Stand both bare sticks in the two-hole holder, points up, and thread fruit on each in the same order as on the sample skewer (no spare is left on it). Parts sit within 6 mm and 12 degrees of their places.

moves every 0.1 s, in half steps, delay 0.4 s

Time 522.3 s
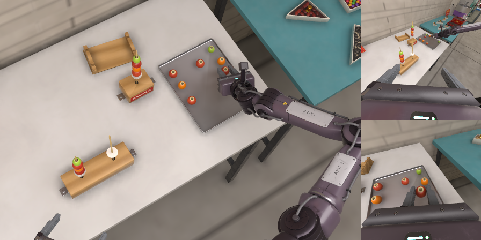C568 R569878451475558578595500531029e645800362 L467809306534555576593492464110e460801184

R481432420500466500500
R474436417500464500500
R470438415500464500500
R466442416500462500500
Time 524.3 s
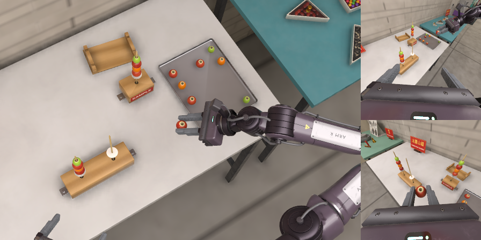C568 R522826377419557515518500598029e652792354 L467809306534555576593492464110e460801185

R417494481e387540542
R440496488e418522523
R465496495
R488498498
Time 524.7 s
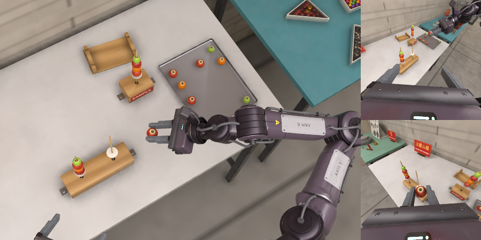C568 R500824371419557515518500598029e627806372 L467809306534555576593492464110e460801184

hold
R502498500
hold
hold
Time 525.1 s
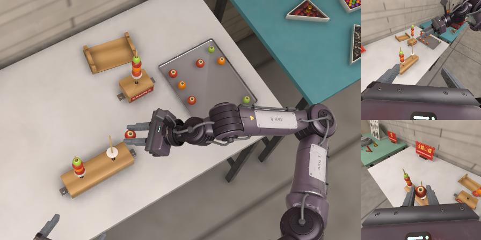C568 R491824369419557515518500598029e615809375 L467809305534554576593492464110e460801184

hold
hold
hold
R504498499
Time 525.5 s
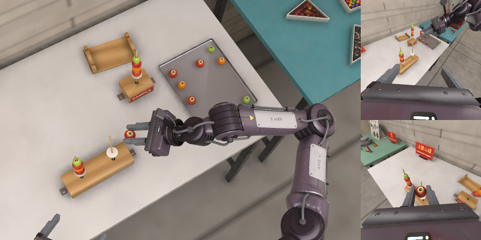C568 R491824369419557515518500598029e615809375 L467809305534555576593492464110e460801184

hold
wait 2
R486500502
R470500504502500498500
R458500506
